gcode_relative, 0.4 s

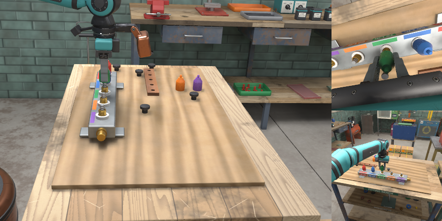R 665 -112 118, 0 0 -100, -6 100 0, 31. Camera 788 -1309 525, 5 92 -40, 100 -4 5

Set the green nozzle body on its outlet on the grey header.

G91 G1 X0.8 Y0.2 Z-8.8 A0.0 B0.0 C0.0 S23.2
